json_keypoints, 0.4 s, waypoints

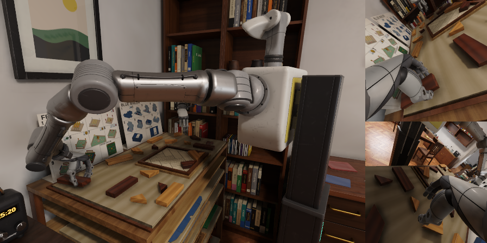R 645 -197 106, -3 2 -100, -70 71 4, 54, tips 13 16 134, 26 86 136, 7 86 135, -11 43 71. L 600 511 43, 1 -3 -100, -40 92 -3, 39, tips 14 -23 134, 25 -77 135, 7 -78 135, -11 -43 67. Base. Camera -177 790 449, 63 -74 -22, -76 -65 1
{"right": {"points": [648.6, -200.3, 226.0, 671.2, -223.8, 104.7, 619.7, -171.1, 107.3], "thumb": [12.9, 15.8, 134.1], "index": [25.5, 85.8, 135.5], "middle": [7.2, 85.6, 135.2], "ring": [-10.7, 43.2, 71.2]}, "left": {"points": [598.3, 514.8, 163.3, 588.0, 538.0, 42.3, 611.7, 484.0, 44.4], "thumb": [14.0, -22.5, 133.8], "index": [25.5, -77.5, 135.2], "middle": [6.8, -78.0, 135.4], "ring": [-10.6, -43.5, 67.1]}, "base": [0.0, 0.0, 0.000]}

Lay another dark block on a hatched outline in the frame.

{"right": {"points": [648.5, -200.7, 226.0, 671.1, -224.1, 104.8, 619.6, -171.4, 107.4], "thumb": [13.2, 15.8, 134.2], "index": [25.5, 86.0, 135.6], "middle": [7.2, 86.2, 135.2], "ring": [-10.7, 43.0, 70.9]}, "left": {"points": [589.5, 487.1, 200.7, 585.1, 504.4, 80.0, 595.5, 461.4, 81.6], "thumb": [15.8, -44.5, 128.8], "index": [24.5, -67.3, 133.2], "middle": [6.3, -66.7, 132.0], "ring": [-10.6, -44.4, 62.2]}, "base": [0.0, 0.1, 0.000]}
